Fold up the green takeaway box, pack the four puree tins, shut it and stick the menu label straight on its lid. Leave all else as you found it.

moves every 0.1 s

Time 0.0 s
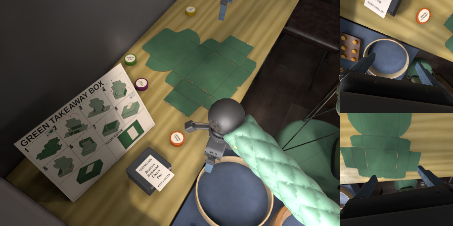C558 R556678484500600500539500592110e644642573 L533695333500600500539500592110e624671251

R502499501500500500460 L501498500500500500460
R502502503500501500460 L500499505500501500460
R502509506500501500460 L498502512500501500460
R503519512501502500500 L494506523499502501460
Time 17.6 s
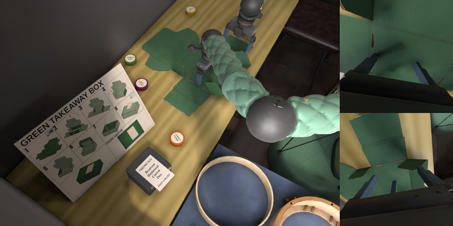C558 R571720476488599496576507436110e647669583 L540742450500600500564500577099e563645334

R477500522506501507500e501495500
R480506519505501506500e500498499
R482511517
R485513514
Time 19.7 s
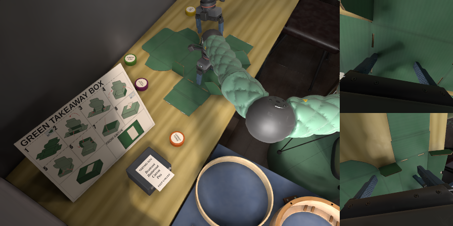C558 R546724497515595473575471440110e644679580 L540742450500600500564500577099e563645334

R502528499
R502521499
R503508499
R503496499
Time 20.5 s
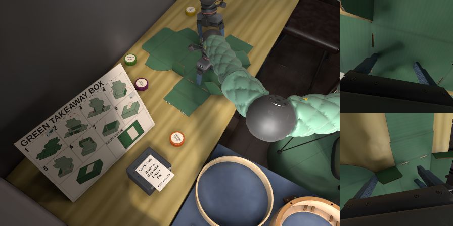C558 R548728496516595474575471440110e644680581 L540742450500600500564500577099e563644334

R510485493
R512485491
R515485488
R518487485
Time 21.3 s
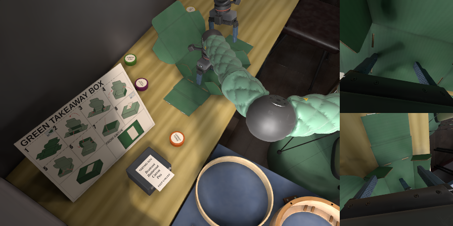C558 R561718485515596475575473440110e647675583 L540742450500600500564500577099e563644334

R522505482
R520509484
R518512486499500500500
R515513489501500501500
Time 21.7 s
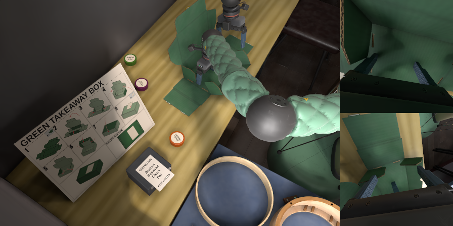C558 R569720478513596475575474440109e648676584 L540742450500600500564500577099e563644334

R510512493503500504500
R505510496505501506500
R501508500504501504500
R498506502501500501486
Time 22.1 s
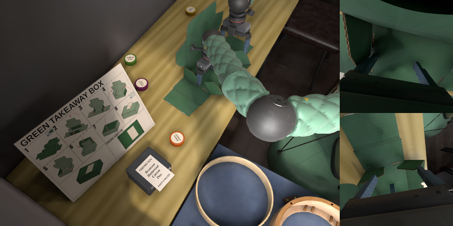C558 R571723476505598481577484438109e648675584 L540742450499600500564500577099e563644334

R496506504
R496508504499500498477
R495509504
R495510504501500500488
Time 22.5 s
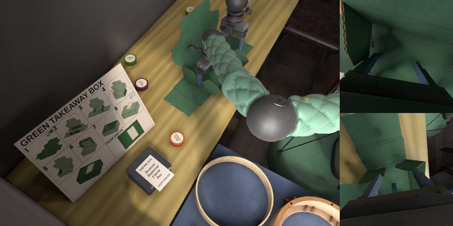C558 R569723478507598480577482438082e648676584 L540742450500600500564500577099e563644334

R494511505503500502500
R495512504504501505487
R495515504505501507500e500499500
R496515503507501508490
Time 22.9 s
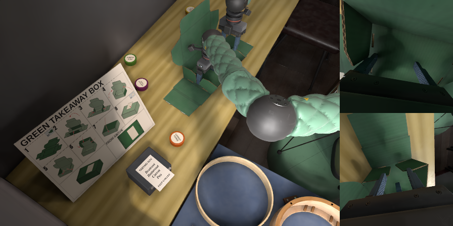C558 R566724480500599485577490437055e648674584 L540742450500600500564500577099e563644334

R497517502506500507500
R498516501505500505490
R500517501
R501514500501500500490
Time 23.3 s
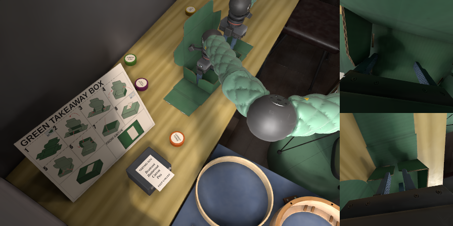C558 R565726481493599491577500436032e648672584 L540742450500600500564500577099e563644334

hold
hold
hold
L501510499
L501504499
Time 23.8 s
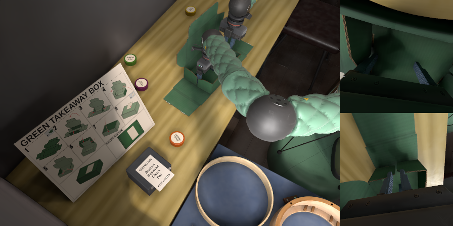C558 R565727481493599491577500436020e648673584 L540742450500600500564500577099e563644334

L501490498
L500474498498499502460
L498457497499499501460e506483497
L497451494500500500460e508482493
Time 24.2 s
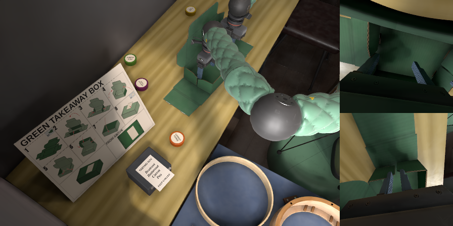C558 R565727481493599491577499436020e648673584 L539730449499600499564502577079e565639332

L491458487500501500460e508488490
L484469480499502501460e506495488
L475482470497503502460e505500485
L469495463496503504471e504504485
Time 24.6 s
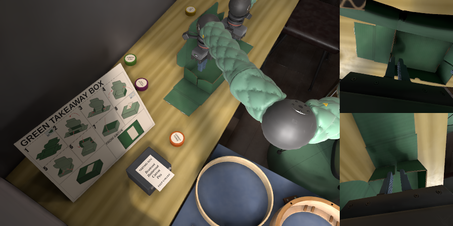C558 R565727481493599491577500436020e648673584 L530718439497600496566505575000e569635324

L466503459495503504500e504507484
L467507459495503504500e503509486
L469512461e502513485
L470518462498501502500e500516487
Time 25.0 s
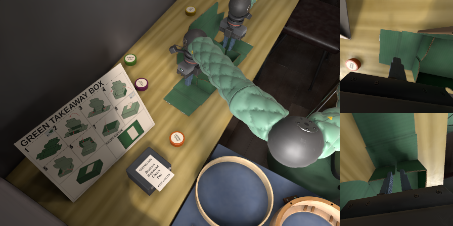C558 R565727481493599491577500436020e648673584 L515723421492599492568511572000e572638315

L471523464e499518489
L472526466
L477526471e496530490
L483526478e495531493
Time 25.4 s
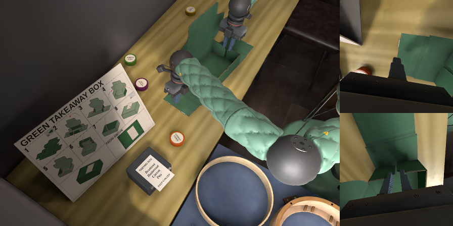C558 R565727481493599491577500436020e648673584 L503735407492599491568512572000e573647308

L491522487
L497514496
L500506500
hold
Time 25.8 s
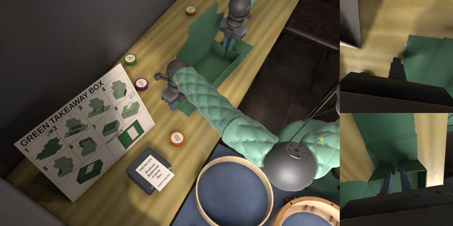C558 R565727481493599491577500436020e648673584 L502741404491599491568513572000e572653306

hold
hold
L502503502
L503506504
L504504505
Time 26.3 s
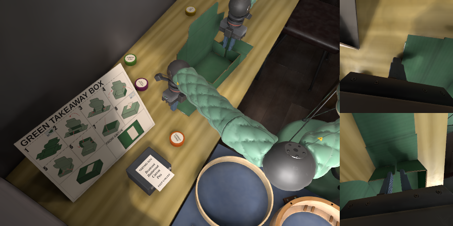C558 R565727481493599491577500436020e648673584 L502742405491599491568513572000e572653307

L505500505
L504497503
L503495502501500500500
L503493502505500500500
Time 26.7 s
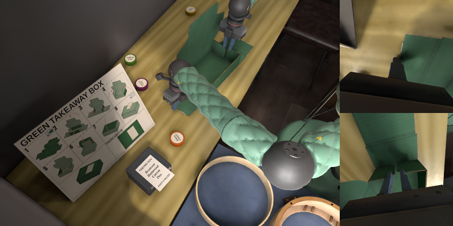C558 R565727481493599491577500437020e648673584 L503742406491599491568513572000e572653307

L503491502510499500500
L503490502514498501500
L503490502517497501500e511511478
L503490503518497500500
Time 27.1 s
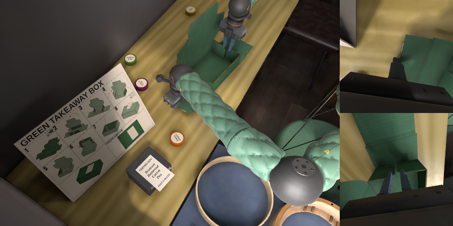C558 R565727480493599491577500437020e648673584 L503739406490599510566499575000e577657297

L504490504517497498500
L504490504517498495500
L505489504517499492500
L506485505516499490500
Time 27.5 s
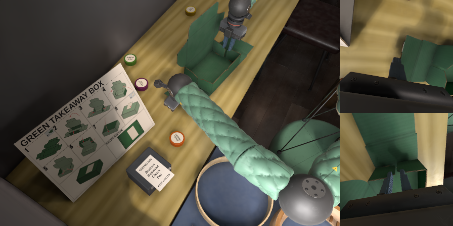C558 R565727481493599491577500437020e648673584 L504735408496594534562475575000e582663289

L507481507515499489500e501508497
L510477511514500489500
L512474515513500490500
L515473518509500493500
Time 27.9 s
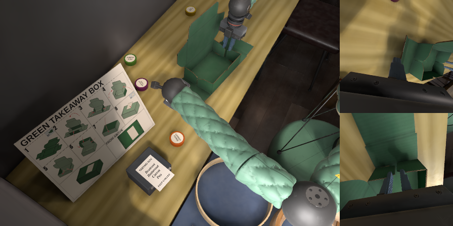C558 R565727480493599491577500437020e648673584 L508726412510584553555451567000e583666286

L517475520505501496500
L515481518501502497500
L511489513499502498540
L508495510499502498540e491495513
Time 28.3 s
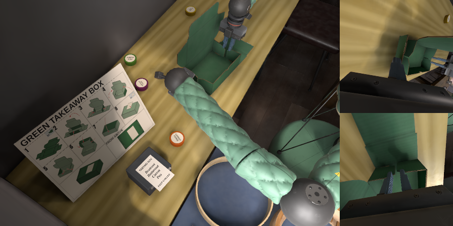C558 R565727480493599491577500436020e648673584 L514718419515582556554446565000e582664288

L508498510498503498540
L513496517497503498540
L519495524497503499540
L522496526496503500522
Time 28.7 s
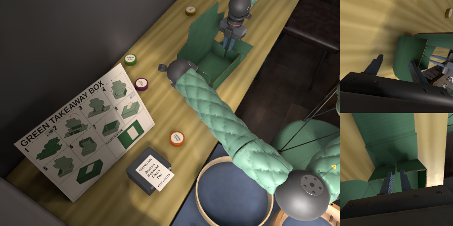C558 R565727481493599491577500436020e648673584 L519717425520583552555447564080e579662292

L522499527496503502500e488491520
L521506526497502502500e489492519
L520513524498501501500
L517517518498501501500
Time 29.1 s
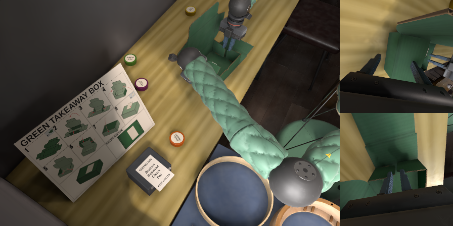C558 R565727481493599491577500436020e648673584 L528720436520586547558451565082e575658299

L515517515498500503481
L511513511496499507500
L506510508494498510500
L502509506492498513500
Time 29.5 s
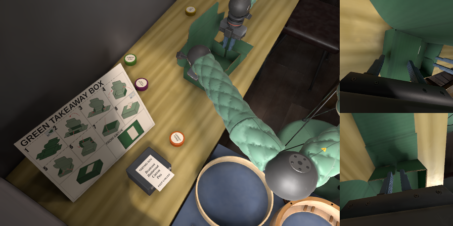C558 R565727480493599491577500436020e648673584 L532726441511590543561460568063e574657302

L499509506491497515500e494483517
L496510505492497517500e494484518
L494511503493497518500e495486516
L493512501494497518500
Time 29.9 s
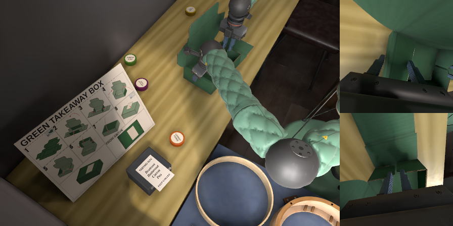C558 R565727480493599491577500436021e648673584 L530730443488594532565483574063e572649308

L493511499495497518500
L492512497498497518500
L490512494500498517500
L492512492499499514500e498505501
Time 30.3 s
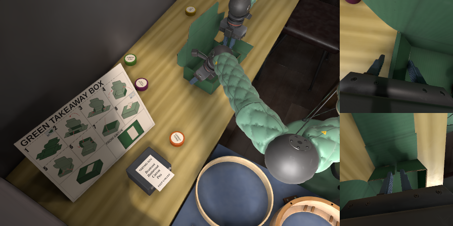C558 R565727480493599491577499436021e648673584 L527736442462588528564503577063e572649308

L494509493498500510500
L497505497498501506500
hold
hold
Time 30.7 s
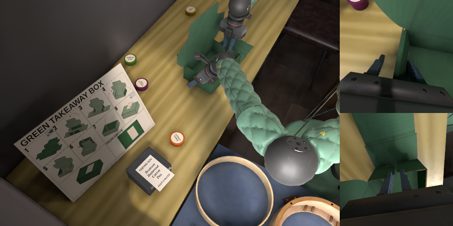C558 R565727480493599491577499436021e648673584 L525738440454585527564510576063e572649308

L501500500500500500460
L501500500500500500460
L501500500500499500460
L501499500500500500461
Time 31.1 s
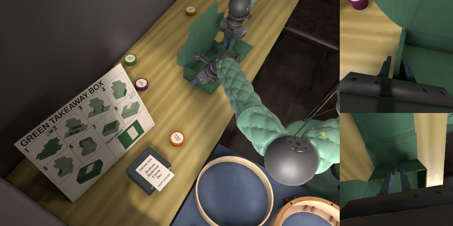C558 R565727480493599491577499436021e648673584 L525739440454585527564510577028e572649308

hold
hold
hold
L499500499498499502495
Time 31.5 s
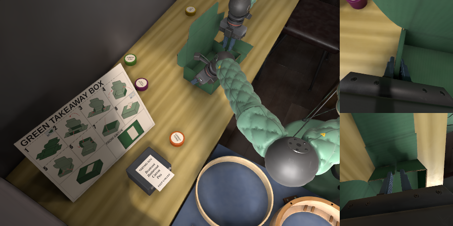C558 R565727480493599491577499436021e648673584 L525738440456585528564508576013e572650308

L499500499498499502504
hold
hold
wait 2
R501504501 L499500499498499502509
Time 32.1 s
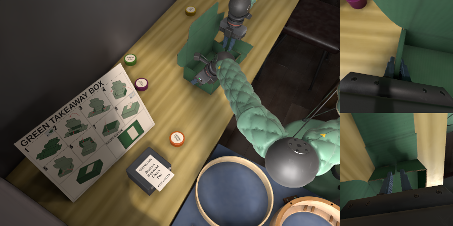C558 R565727480493599491577499436021e648673584 L525738440456585529564508576013e572650307

R502497501 L499501499
R504489503501496500500 L499503499498499502509
R508484507501490500497 L500505499
R513490513502481499500 L501508499499499501509
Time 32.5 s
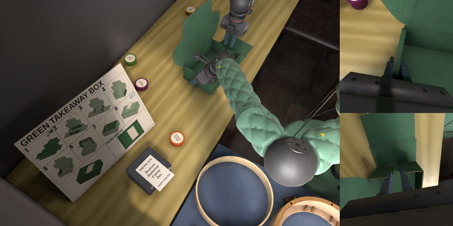C558 R567723483495600492584500445019e649671585 L525739440455585527564509576015e572650308

R517499519502473498500 L501510499
R519505522502470498497 L500513500
R520507523503468498500e514504511 L500515500
R520508524503467497497 L500514500500499503509
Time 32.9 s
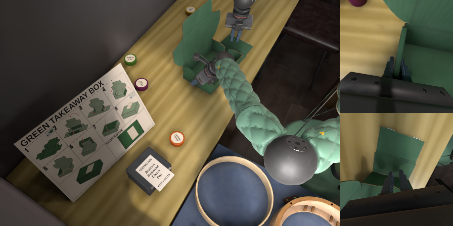C558 R576725492501600495599499489013e656672590 L525740440457586526564509576015e572650309

R519507523503468497500 L499513500501500503510
R519508524503467497497 L499513500501500504504
R520507524503466498500
R520507524503467498497
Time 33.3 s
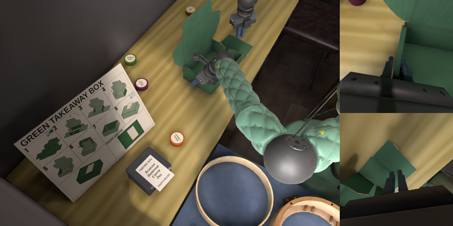C558 R584729503505600501592495538003e664674595 L525740440457587525564510576019e571650309

R519507523503468497500e516500510
R519508523503468497497 Le496508504
R517509522503470498500
R513514516502478498500
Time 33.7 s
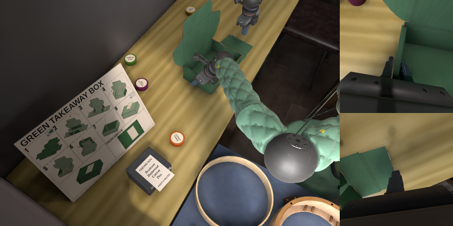C558 R592733512507599508566489575000e672674600 L525740440457587525564510576019e572649310

R507519509501486499500
R503518504501492499500
R501514501
R500507499500500500500
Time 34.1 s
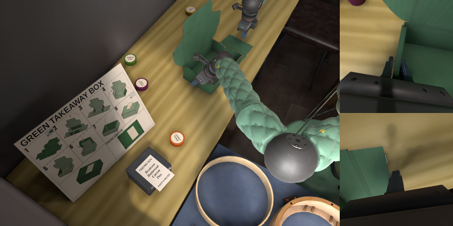C558 R593741514507599510558488581000e673678601 L525740440457587525564510576019e572649309

hold
hold
hold
hold
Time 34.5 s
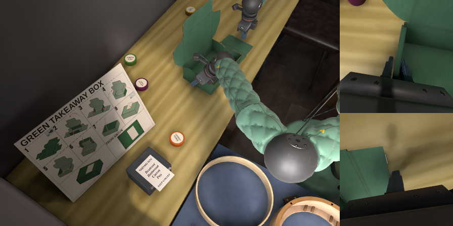C558 R593741514507599510558488581000e673678601 L525740440457587525564510576019e572649309

R501499500
hold
R500500499
R498504498
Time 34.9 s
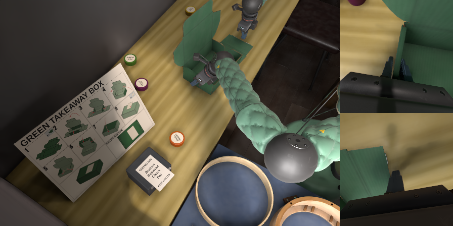C558 R592741514507599510558488581000e673678601 L525740440457587525565510576019e572649309

R497506498
R496503497
R497499496
R498498497
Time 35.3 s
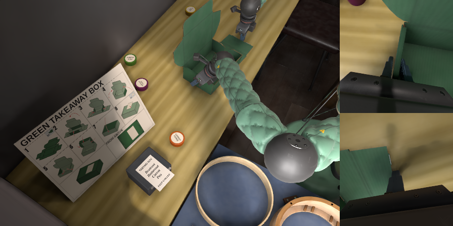C558 R591743512507599510558488581000e671679600 L525740440457587525565510576019e572649309

R499496499500500502500
R499493499499500506500
R500491499498501511500
R500490498498503515500
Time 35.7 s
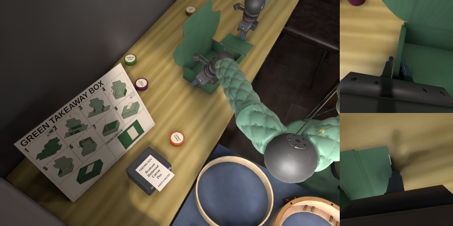C558 R591740512496600509560496580000e674679602 L525740440457587525565510576019e572649309

R499490498498503517500
R499491497496503517500
R499491497493503517500
R499490497491502515500
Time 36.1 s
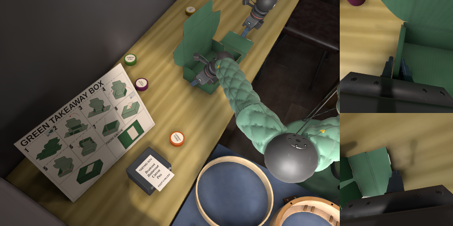C558 R590736511471596502562517576000e684681606 L525740440457587525565510576019e572649309

R498488496489502514500
R497485494487501513500e526508509
R495481491486500512500
R492477488486500511500
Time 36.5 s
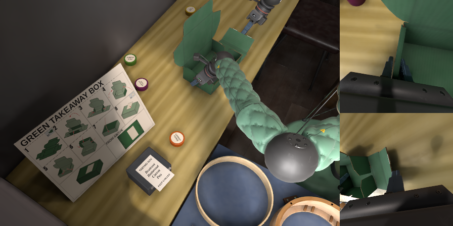C558 R588729509454587485558542570000e696684611 L525740440457587525565510575019e571649309

R489474485488500510500
R485473481491500507500
R484477479495499504500
R487484483498498501500
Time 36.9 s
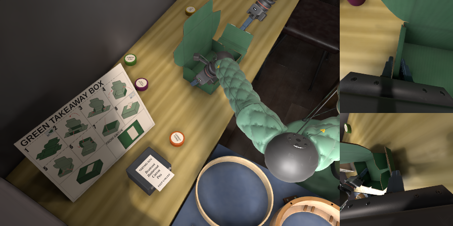C558 R582719501447581475553555565000e694685610 L525740440457587525565510576019e571649309

R491491488498498499540
R493495491498498498540
R491497490498497497540e483497493
R486496483499497497540
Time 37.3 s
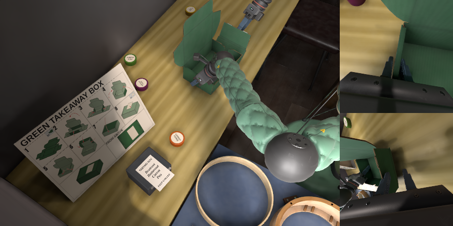C558 R578717497451582471552555565045e688683608 L525740440457587525565510576019e571649310

R481495476500497497540
R479497473502497497530
R478501474503497497500
R480508476502498498500
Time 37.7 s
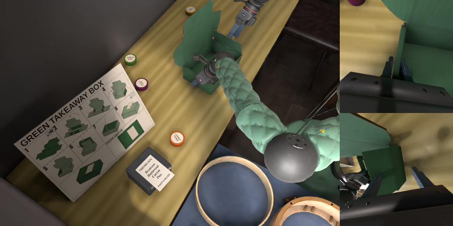C558 R568717486456585471552550569082e672682601 L525740440457587525565510576019e571649310

R483514478501499499500e472504484
R487517481502500499500
R490516485504501498480
R493513489508501496500
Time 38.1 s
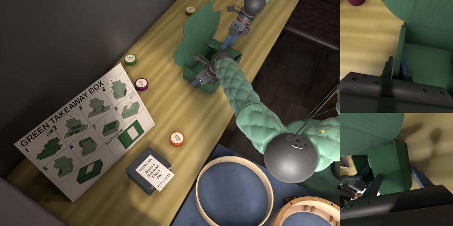C558 R563725478459588475554545571082e661682594 L525740440457587525565510576019e572649309

R494510494512502496500
R494508499515503496500
R495509502517503495500
R496509505518503496500
